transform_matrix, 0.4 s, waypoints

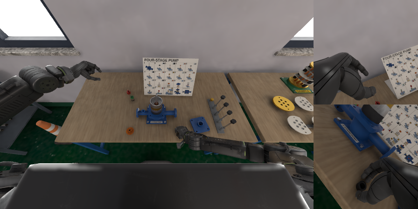R 338 -148 817, -2 5 -100, 97 26 0, 27, tips 13 20 104, 20 59 105, 5 59 106, -8 34 55, -18 33 51. L 515 281 1191, 30 -50 -81, -94 0 -34, 17, tips 13 -19 104, 13 -60 105, 6 -36 62, -8 -34 56, -18 -33 50. Base. Head 0 57. Camera 122 1 1537, 54 0 -84, 0 -100 0
right matrix: -0.261 0.965 -0.015 0.338 0.964 0.262 0.050 -0.148 0.053 -0.002 -0.999 0.817; gripper: 0.027; thumb: 0.013 0.020 0.104; index: 0.020 0.059 0.105; middle: 0.005 0.059 0.106; ring: -0.008 0.034 0.055; little: -0.018 0.033 0.051
left matrix: -0.170 -0.940 0.297 0.515 -0.866 -0.001 -0.500 0.281 0.470 -0.342 -0.814 1.191; gripper: 0.017; thumb: 0.013 -0.019 0.104; index: 0.013 -0.060 0.105; middle: 0.006 -0.036 0.062; ring: -0.008 -0.034 0.056; little: -0.018 -0.033 0.050
base: 0.000 0.000 0.000
head: 0.000 0.999

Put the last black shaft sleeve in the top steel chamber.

right matrix: -0.261 0.965 -0.014 0.338 0.964 0.262 0.050 -0.147 0.052 -0.001 -0.999 0.813; gripper: 0.024; thumb: 0.013 0.022 0.104; index: 0.020 0.057 0.105; middle: 0.005 0.055 0.105
left matrix: -0.171 -0.940 0.297 0.515 -0.866 0.000 -0.499 0.280 0.469 -0.343 -0.814 1.191; thumb: 0.012 -0.019 0.104; index: 0.013 -0.061 0.105; middle: 0.006 -0.037 0.062; ring: -0.008 -0.034 0.055; little: -0.017 -0.032 0.050
